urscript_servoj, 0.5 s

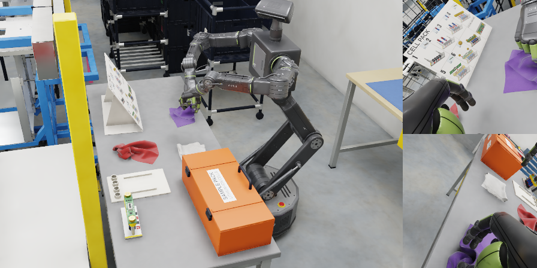R joints 77 33 -87 99 92 -53 -23, 445 -9 56, 1 0 -100, 10 100 0, 27, tips 15 26 124, 23 68 126, 7 68 125, -10 41 65, -22 39 59. L joints 115 59 -115 100 108 -46 -10, 522 233 178, 2 -3 -100, -72 70 -4, 45, tips 15 -17 125, 24 -77 126, 7 -77 126, -10 -40 66, -22 -39 59. Torso joints 417. Base. Camera 965 2027 1257, -22 -80 -55, -97 25 3
servoj([1.3487, 0.5757, -1.5112, 1.7364, 1.6001, -0.9299, -0.3941]) # right
rq_move(183) # right
set_thumb([0.015, 0.026, 0.124]) # right
set_index([0.023, 0.068, 0.126]) # right
set_middle([0.007, 0.068, 0.125]) # right
set_ring([-0.010, 0.041, 0.065]) # right
set_little([-0.022, 0.039, 0.059]) # right
servoj([2.0006, 1.0324, -1.9998, 1.7369, 1.8870, -0.8032, -0.1718]) # left
rq_move(136) # left
set_thumb([0.015, -0.017, 0.125]) # left
set_index([0.024, -0.077, 0.126]) # left
set_middle([0.007, -0.077, 0.126]) # left
set_ring([-0.010, -0.040, 0.066]) # left
set_little([-0.022, -0.039, 0.059]) # left
set_torso([0.417])
set_base([0.000, 0.000, 0.0000])

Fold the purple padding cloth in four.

servoj([1.4161, 0.6334, -1.4603, 1.7175, 1.7029, -0.9835, -0.4177]) # right
rq_move(147) # right
set_thumb([0.015, 0.018, 0.124]) # right
set_index([0.023, 0.075, 0.125]) # right
set_middle([0.007, 0.076, 0.125]) # right
set_ring([-0.010, 0.040, 0.066]) # right
set_little([-0.021, 0.039, 0.059]) # right
servoj([1.9987, 1.0326, -2.0007, 1.7375, 1.8857, -0.8008, -0.1718]) # left
rq_move(135) # left
set_little([-0.021, -0.039, 0.059]) # left
set_torso([0.418])
set_base([0.000, 0.000, 0.0002])
